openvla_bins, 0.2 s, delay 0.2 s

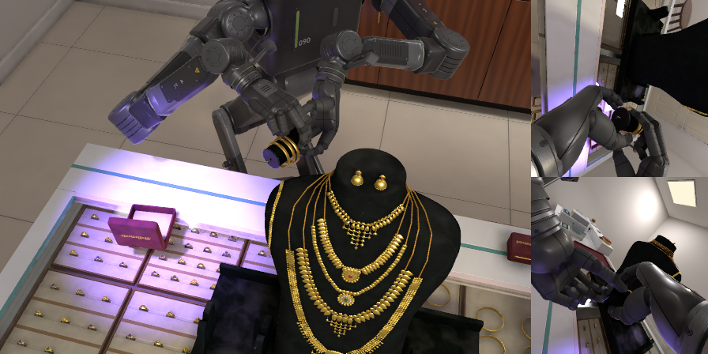R 59 -76 1219, 35 85 40, 62 11 -78, 38, tips 15 20 124, 24 72 125, 6 72 125, -10 43 56, -22 42 51. L 74 -84 1231, -70 53 -48, -36 -84 -41, 59, tips 15 -10 124, 24 -83 125, 6 -84 125, -10 -40 66, -22 -39 60. Camera 1111, 1 -68 -73

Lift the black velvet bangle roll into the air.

128 128 128 128 128 128 60 128 128 128 128 128 128 128 128 128 128 128 128 128 128 128 128 128 128 128 128 128 133 128 123 128 128 133 128 128 133 128 128 128 128 128 128 128
